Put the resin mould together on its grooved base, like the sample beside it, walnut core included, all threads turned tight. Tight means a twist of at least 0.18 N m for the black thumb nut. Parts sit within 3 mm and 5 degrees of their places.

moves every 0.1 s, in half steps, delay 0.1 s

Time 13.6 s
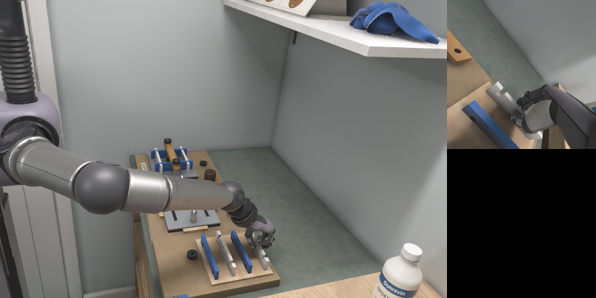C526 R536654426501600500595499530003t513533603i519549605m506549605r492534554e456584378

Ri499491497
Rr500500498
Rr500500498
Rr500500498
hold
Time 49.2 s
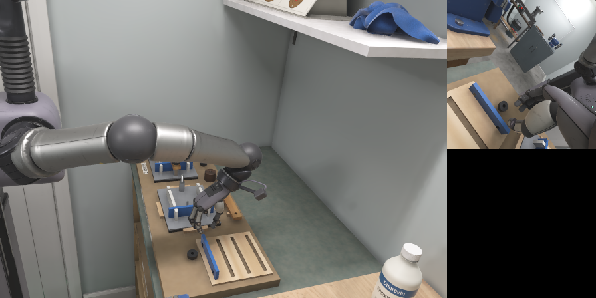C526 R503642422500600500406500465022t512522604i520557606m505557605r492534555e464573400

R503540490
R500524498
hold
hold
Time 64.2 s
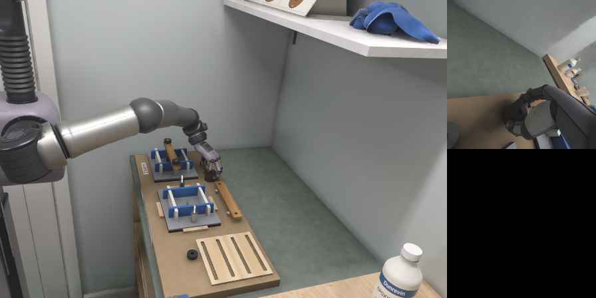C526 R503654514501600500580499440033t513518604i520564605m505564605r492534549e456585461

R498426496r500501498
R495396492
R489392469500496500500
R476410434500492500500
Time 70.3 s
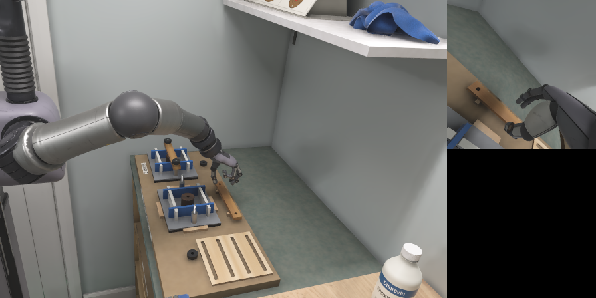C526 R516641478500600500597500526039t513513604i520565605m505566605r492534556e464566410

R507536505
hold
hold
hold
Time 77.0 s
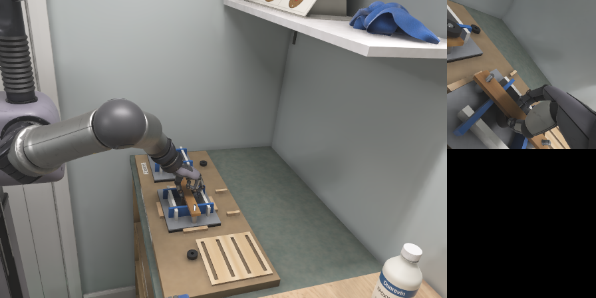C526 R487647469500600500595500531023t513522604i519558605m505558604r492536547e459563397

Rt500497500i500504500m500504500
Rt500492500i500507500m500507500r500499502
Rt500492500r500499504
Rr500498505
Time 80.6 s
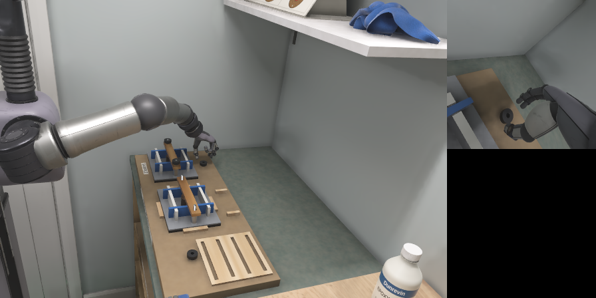C526 R496650536500600500588500547040t512513604i520565605m505566605r492534555e459580455

R496534498
R496534498t500504501i500496501m500495500
R498526500t500504500i500499500m500498499
R498520500t501508499i499496500m500496499r500500499
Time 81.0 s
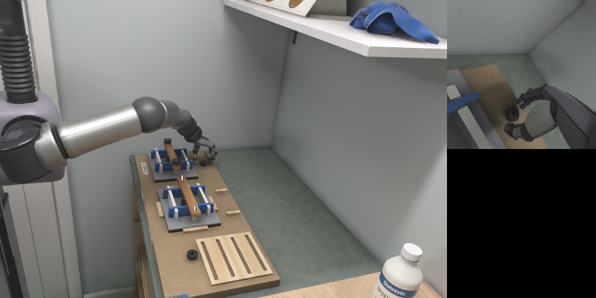C526 R496656536500600500588499547035t513515605i520563606m505563605r492534555e460583456

Rt500501500i500498500m500499500r500500501
Rt500505500i500496500m500497500r500500499
Rt500498501i501500500m500501501r500500501
Rt500504500i500497500m500498500r500500499
Rt500502500i500496500m500497500r500500501
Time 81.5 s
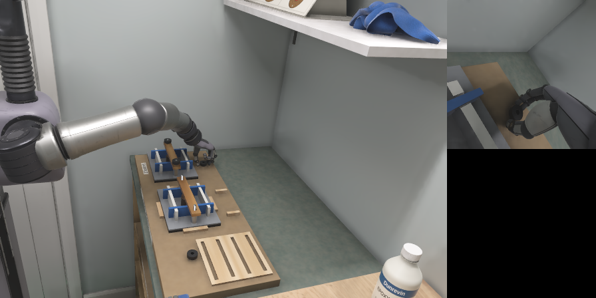C526 R496658536501600501588499547029t513519605i520561605m505561605r492534555e460584457

Rt500505500i500495500m500495500
Rt500504500i500495500m500495500
Rt500499500i499500500m500495500
Rt500504499i499498499m500499499
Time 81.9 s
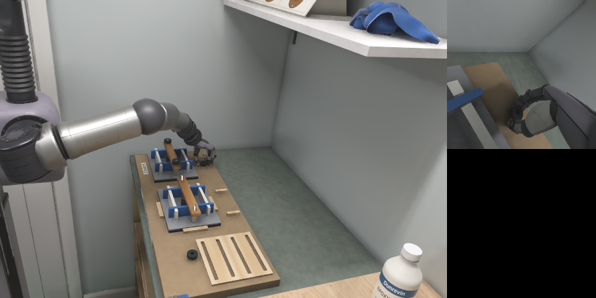C526 R496657536501600501588499547023t513521605i520557606m505557606r492534556e460583457

Rt501510498i499495499m500498499r500500498
Rt501515496i500493498m500496498
Rt501511498i500494499m500496499r500500497
hold
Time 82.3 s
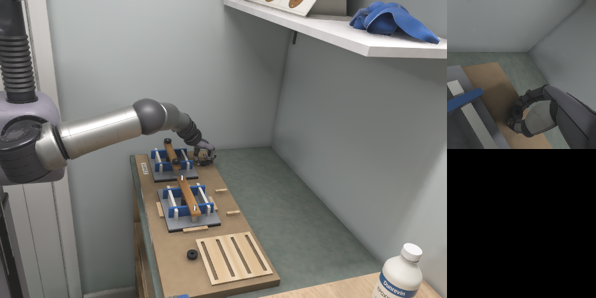C526 R496658536501600501588499547021t513523604i520557605m505557605r492534554e460584457

Rt501510498r500500498
Rm500495498r500500498
hold
Rr500500498
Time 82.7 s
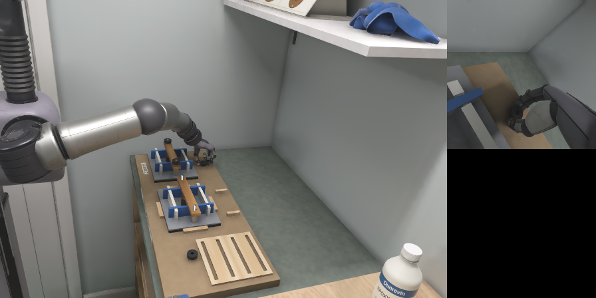C526 R496658536501600501588499547021t513522605i520557606m506556605r492534551e460583457

hold
R498486500m499496499r500500498
R498464500
R498430498
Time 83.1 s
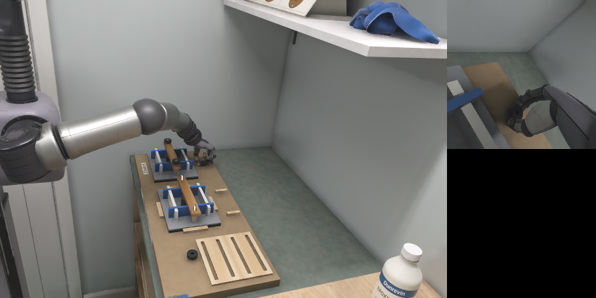C526 R496657536501600501588499547021t513522605i520557606m505556605r492534549e460582456

R498400496t501510497r500501498
R492392475500496500500
R480406442498492500500
R469432408498488500500
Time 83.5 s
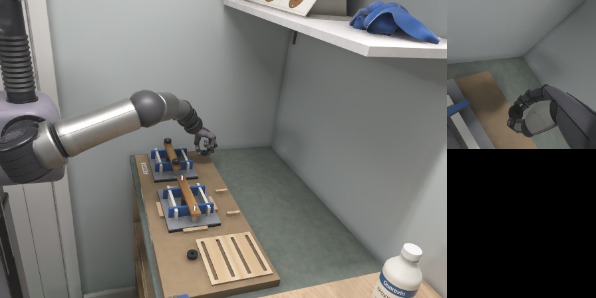C526 R495642534501600501588499548021t513522604i521557606m505556605r492535547e460572450

R461458387500486500500t501511497i499493498r499501500
R458478377500486500500t501512497i499492498m500495498
R458488371498484502500t501514497m500494498
R458492373498484502500t501514496i498491498
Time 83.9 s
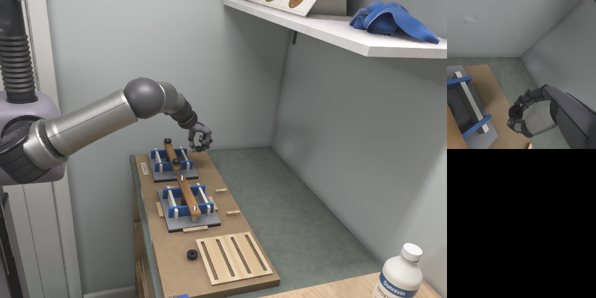C526 R490635516501600500584499554021t513523604i521557606m505556605r491536547e461562430

R458496373498486502500
R461502385500486500500
R465510403500488500500
R473518428498490500500e495510426
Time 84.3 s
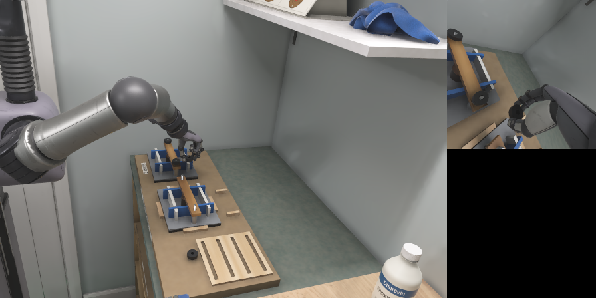C526 R483634496501600500579499561021t513523604i520557606m505556605r491536547e460559411

R482524457t501512497i499492498m500495499
R490522479
R495514492m500495498
hold
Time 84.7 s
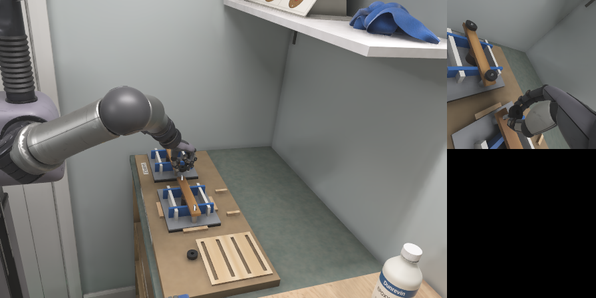C526 R480638488501600500577500564021t513523604i520557606m505556605r491536547e460561405

hold
Rt501510498i499493498m500497499
hold
hold
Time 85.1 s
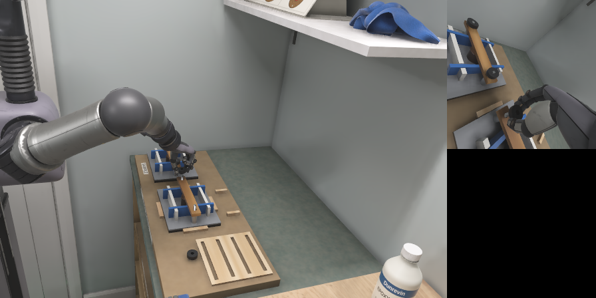C526 R480638488501600499577500564021t513522605i520556606m505556605r491536547e460561405

Ri500494498
hold
hold
R500506504502500502500
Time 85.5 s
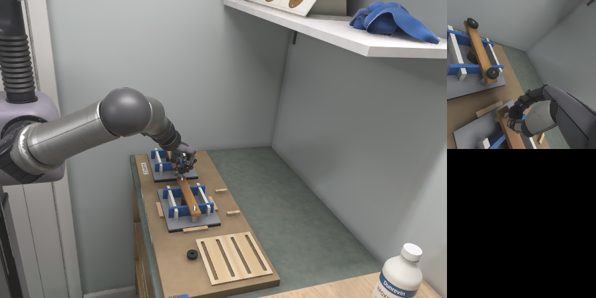C526 R480638488501600499577500564021t513522605i520556605m505556605r491536547e460561405

R503510506
R504514504502500502500
R502512504
R500514502
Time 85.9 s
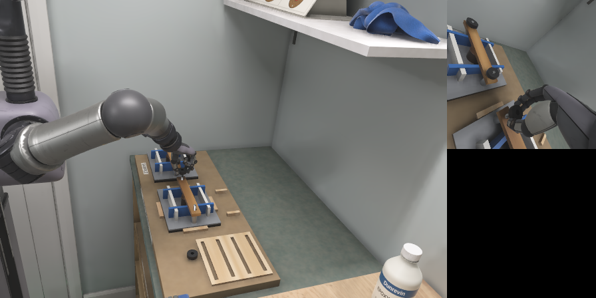C526 R481640488500600501577500564021t513522605i520556605m505556605r491536547e461562406

R498514502
R498514502t501512497m500496499
R498512502
hold
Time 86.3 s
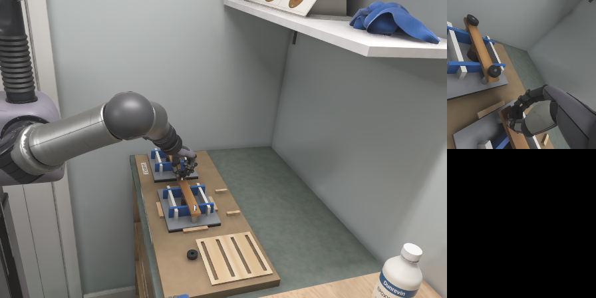C526 R481642489500600501577500564021t512522605i520556605m505556605r491536547e462563406

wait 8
R498502502
hold
hold
R498500504t502512497
Rt502514496i498493498m500495498
Rt502515496i498492498
hold
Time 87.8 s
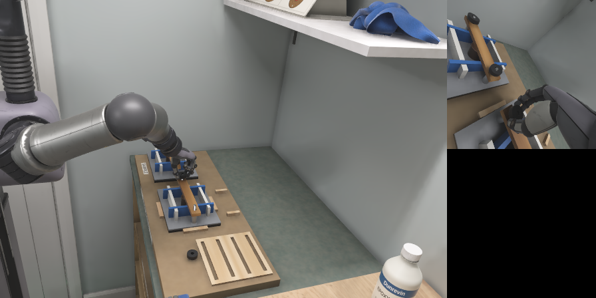C526 R481643489500600501577500564021t512522605i520556605m505556605r491536547e462563407

R498500502500526500500
R498502502498572500500t503515496
R500502502498618500500
R500500502498644498500t503514496i499493498
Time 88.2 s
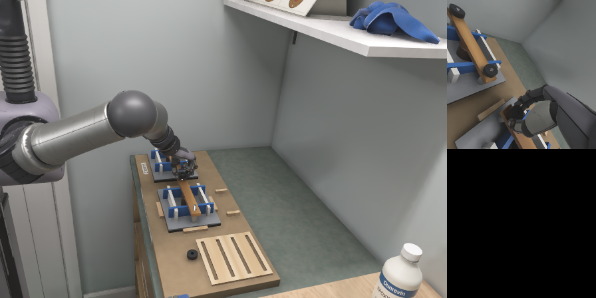C526 R481643489499600500593501537021t512522605i520556605m505556605r491536547e462562414

R500500502500654498500t503515496
R498500500500656498500
R498502500500656498500
R498500500498656500500
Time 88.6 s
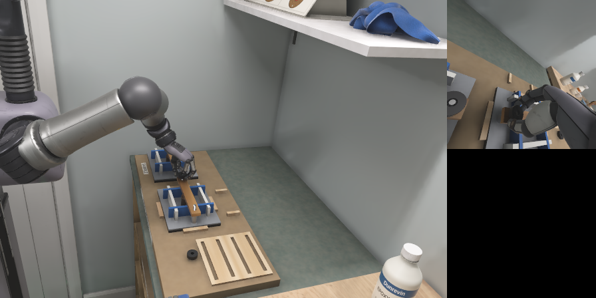C526 R481643489500600501588501452021t512522605i520556605m505556605r491536547e462563433

R498500500498656500500
R498502500498656500500
R496502500498658500500e497546555
R496502500500658500500
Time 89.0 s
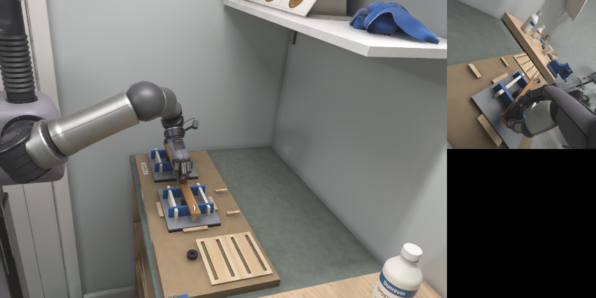C526 R481643489500600500519500402021t512522605i520556605m505556605r491536547e461570445

R496500500500656502500
R498500500500656502500
R498500500500656502500
R498500500500658502500
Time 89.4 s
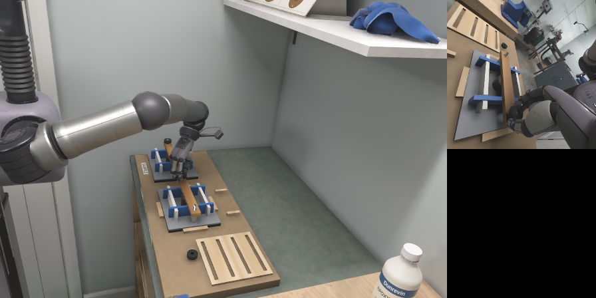C526 R481643489501600501435501424021t512522605i520556605m505556605r491536547e463577446

R498502500500658502500e533520419
R498502500500658502500e538528390
R498502500500658502500e533534362
R498500500500658502500
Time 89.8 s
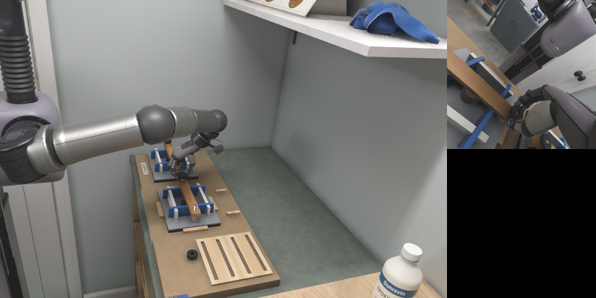C526 R481643489501600500400501502021t512522605i520556605m505555605r491536547e469581430

R498500500502658502500e505500357
R498500502502658502500
R498500502502658502500
R498500502502658502500
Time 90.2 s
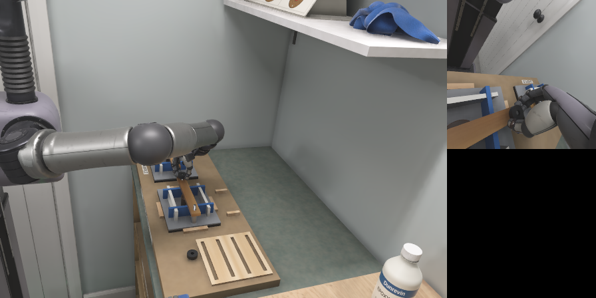C526 R481643489501600499439502579021t512522605i520556605m505556605r491536547e468578409

R496500502504604502500t502508498i500496499m500498499
R496500502504512502500t499500500i500499500m500499500
R498500502502426500500t500499500i500502500m500501500
R500500500500376500500t500498500i500503500m500503500
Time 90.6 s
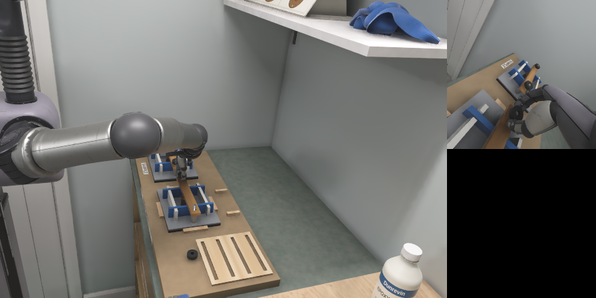C526 R481643489500600499462501592023t512520605i520557605m505556605r491536547e466575405

R500500500502358500500t500497500i500504500m500505500
R498498502502352502500t500496500i500503500
R496498502500352502500
R496496502500352502500i500501500
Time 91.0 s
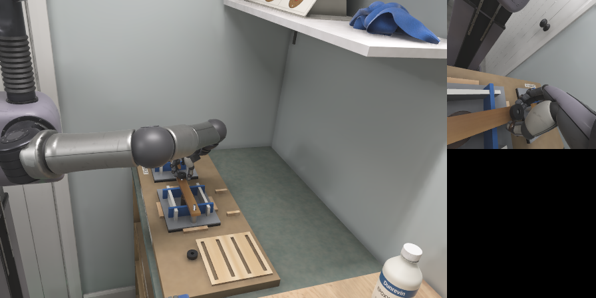C526 R481644489501600500406501535031t511517605i520561605m505561605r491536547e470584420

R496496500500352500500t501499500m500501500r500499504
R496498500498352500500t501500500r501498505
R496498500498350500500i500501500r501498505
R496498500498350498500r500499504e467460581
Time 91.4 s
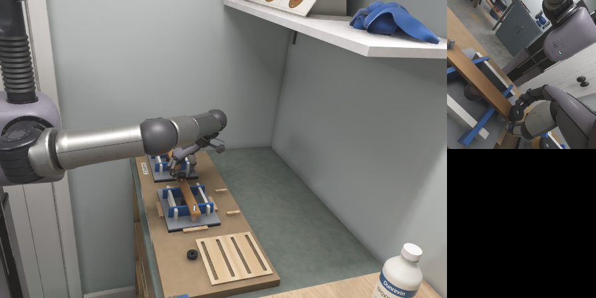C526 R481644489500600501412501453032t512516605i520561605m505562605r492534552e468586438

R498496500498352498500r500500503e460430566
R498496498498352498500
R500496496498352500500e471432517
R500498496498352500500r500500501
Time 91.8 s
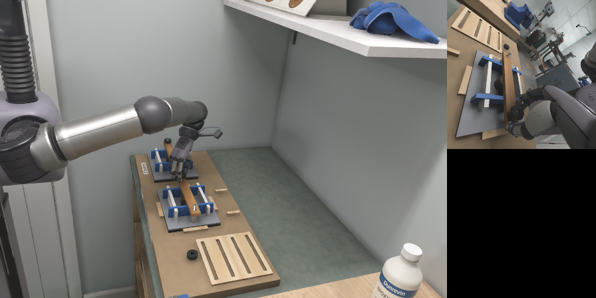C526 R481643489501600501477501403033t512516605i520562605m505562605r492534555e463575446

R500498498498352500500
R498498498498352500500
R498498500500352500500
R498496500500352500500
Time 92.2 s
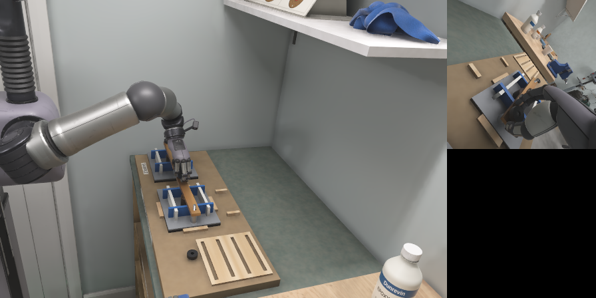C526 R481643489500600500558500419033t512516605i520562605m505562605r492534555e461566441

R498496500500352500500
R496498500500352500500
R496498500500352500500t500506500i500496500m500496500
R496498500500352498500
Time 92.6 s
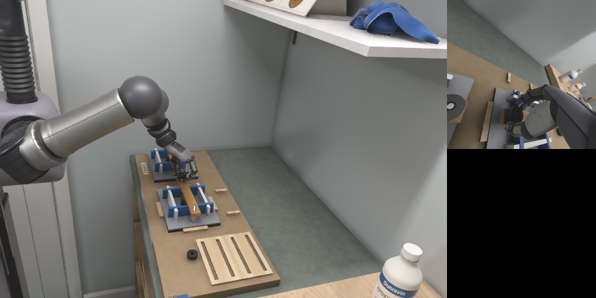C526 R481643489499600500599501490031t512517605i520561605m505561605r492534555e462561425

R496498500500376498500t500506500i500496500m500496500
R498498500500422498500t500500499i500496500m500496500
Ri500496500m500496500
Ri500501500m500496500
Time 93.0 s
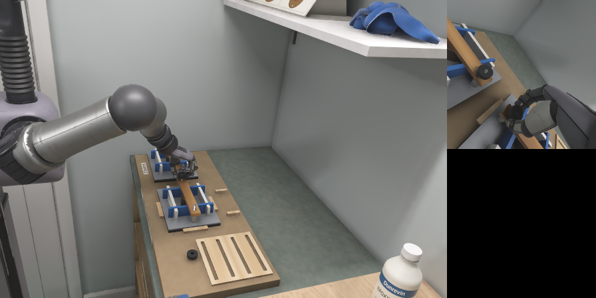C526 R481643489500600500590500543024t513520604i520557605m505556605r492534555e462561413

Ri500499500m501500500
Rt500506499i499497499m500499499r500500499
R498498500500508500500t500509499i499495499m500498499r500500497
R498500502500550500500t500506499i500497499
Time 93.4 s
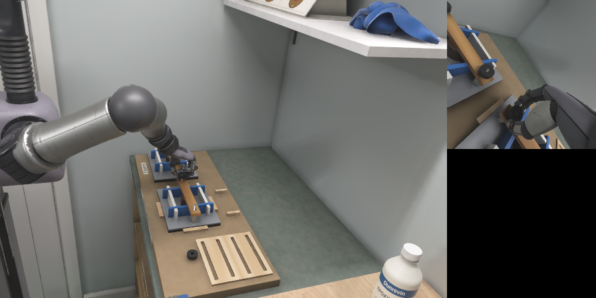C526 R481643489500600500590500543022t513521604i520557605m505555605r492534554e462561412

R498500502500598500500t500507499i500496499m500497499
R498500502500634500500t501508499m500496499r500500498
R498500502500650500500t502509498i499496499r500500498e497516617
R498500502498654498500t503511498i499495499r500500498
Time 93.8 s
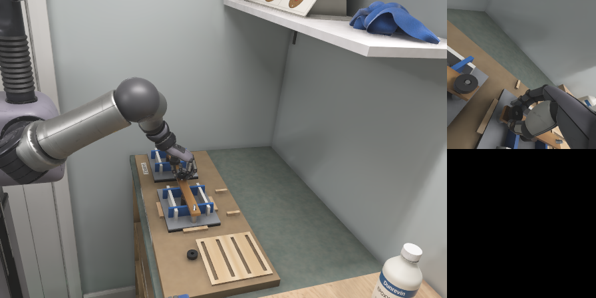C526 R481643489499600501598501481022t511521604i520556605m505555605r492534551e461561427

R496500502498654500500t503512497m500495498r500500498
R496500502498654500500t503514497i499494499r500500498
R496500502500656500500r500501498
R496500502500656500500t503513497m500494498r500501498
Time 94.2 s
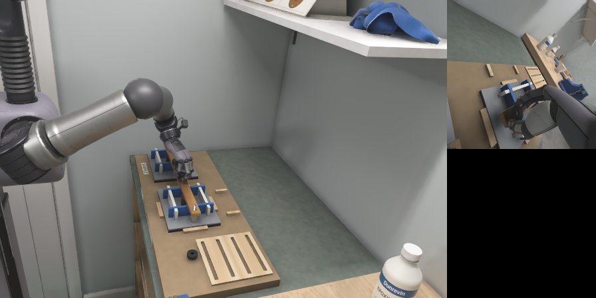C526 R481643489500600501547501412021t512522604i520556605m505555605r492534549e461568442

R498500502498656500500i499493498e498542544
R498500502498654500500
R498500502500654500500t503512497r500501499
R500500502500654500500
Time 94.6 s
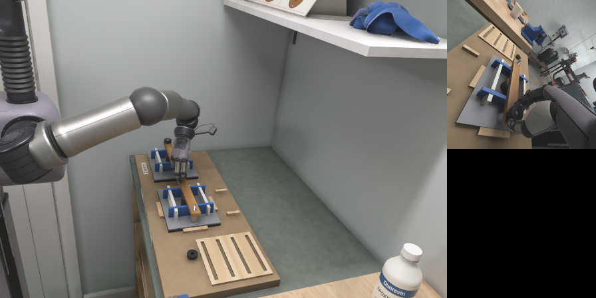C526 R481643489500600500461500408021t512522604i520556605m506555605r492535548e462575448

R500500500500654500500
R500500500500656500500e534522431
R500502500500656500500e538528394
R500502500500656502500e538536370
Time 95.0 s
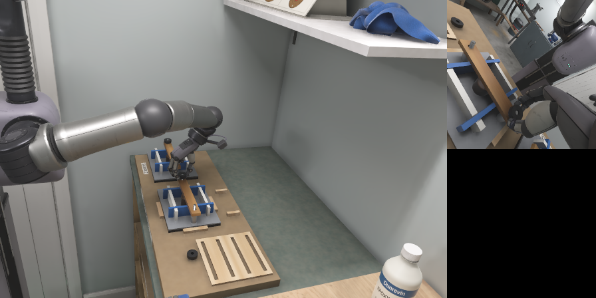C526 R481644489501600500404501472021t513522604i520556605m506555605r492536547e467579438

R500500500500656502500e527524361
R500500500500656502500
R500500500500656500500
R500500498502656500500
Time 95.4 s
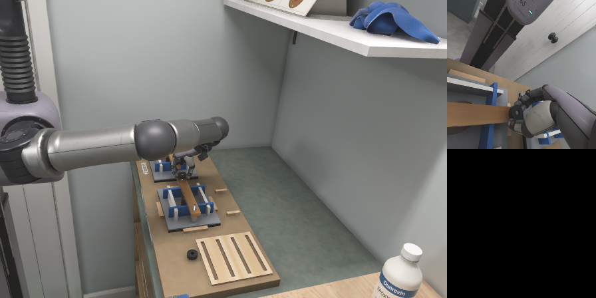C526 R481644489500600499418501557021t512522604i520556605m506555605r492536547e469580416

R498500498502656500500
R496500500502656500500
R496500500504638500500t503510498i499495499m499496499
R494500501504556500500t501503500i500498500m500499500
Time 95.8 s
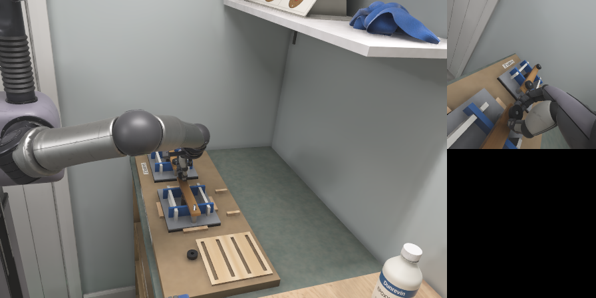C526 R481644489500600499491501600021t512521604i520556605m505555605r492536547e462565406

R496500500502460500500t500499500i500501500m500501500e519548484
R498500500500388500500t500499500i500503500m501502500
R502500498500356500500t501498500i500504500m500504500
R500498500502346500500t500497500i500505500m500505500
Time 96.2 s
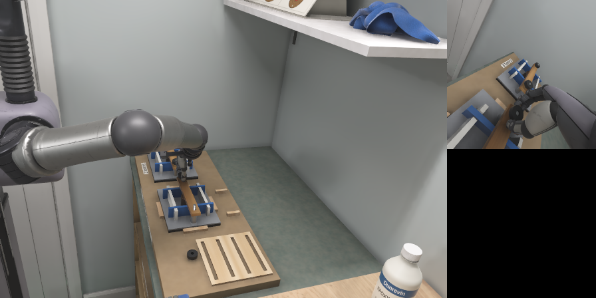C526 R481644489500600498455501589026t512519605i520559605m506558605r492536547e467575406

R496498500502344502500
R494498501502342502500i500502500
R494498501502342502500m500501500r500499503
R496498500500344500500m500501500r500499504
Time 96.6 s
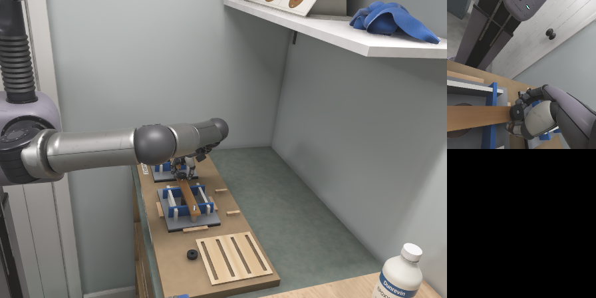C526 R481644489500600500402500521032t512517605i520562605m505561605r492535548e470584424

R496496500498344500500r500500505
R496496500498344498500r500499505
R496496500498344498500r500499504e468466585
R496496500498344498500r500499503e458432570
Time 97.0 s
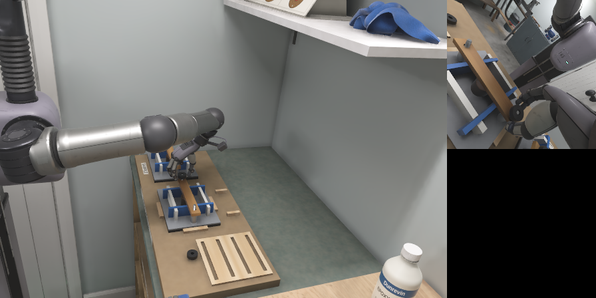C526 R481644489500600501422501437033t512517605i520562605m505562605r492534554e467585441

R498496498498344498500
R498496498498344498500e470428519
R500498496498344500500
R500498498498344500500
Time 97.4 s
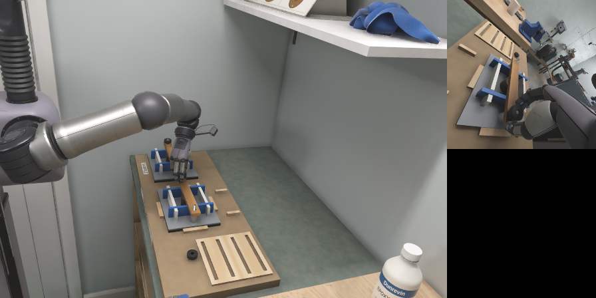C526 R481644489500600501500501400033t512517605i520562605m505562605r492534555e462573446

R500498498498344500500
R498498500500346500500
R498496500500346500500
R498498500500346500500
